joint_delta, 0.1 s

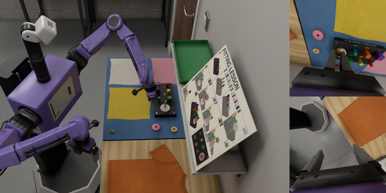R joints 153 58 52 120 88 112 -74, 390 -230 251, -1 0 -100, 100 0 -1, 94. L joints 141 44 32 110 -58 -70 93, 528 275 114, 25 11 -96, -42 91 0, 17. Torso joints 654. Base. Camera 851 -734 1367, -24 61 -75, 93 38 2

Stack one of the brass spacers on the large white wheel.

R500500500500500499501500 L478511507430518485435483
